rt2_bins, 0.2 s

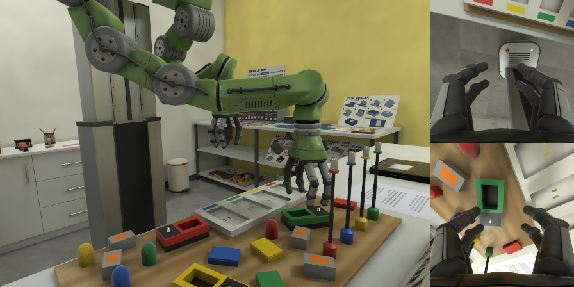R 530 81 824, 0 0 -100, -78 62 0, 74, tips 18 -45 147, 18 45 147, -18 45 147, -18 -45 147. L 221 181 916, 0 0 -100, -4 -100 0, 49, tips 18 33 147, 18 -32 147, -18 -32 147, -18 32 147. Base. Camera 717 -518 1057, -61 78 -17, 79 61 -3

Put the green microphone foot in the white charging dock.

0 133 116 131 128 128 119 106 128 128 128 128 128 128 128 128 128 128 128 128 128 128 128 128 128 128 155 128 128 128 128 128 128 128 128 128 128 128 128 128 128 128
